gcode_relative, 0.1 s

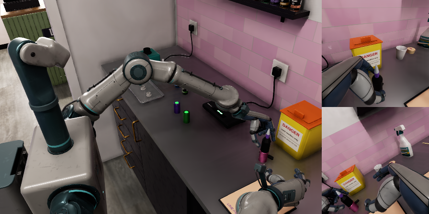R 658 -146 157, 37 83 -41, 91 -41 0, 60, tips 15 10 122, 24 85 123, 7 85 123, -8 31 78, -18 32 70. L 727 48 97, 8 -55 -83, -99 -15 0, 30, tips 15 -14 122, 15 -81 123, 6 -36 87, -9 -31 79, -18 -32 70. Camera 218 -593 798, 16 80 -58, 97 -23 -6

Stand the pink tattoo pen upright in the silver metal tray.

T1 G91 G1 X0.0 Y0.0 Z0.0 A0.0 B0.0 C0.0 S60.6
T2 G91 G1 X0.4 Y0.6 Z-1.2 A-0.6 B0.1 C0.0 S29.8
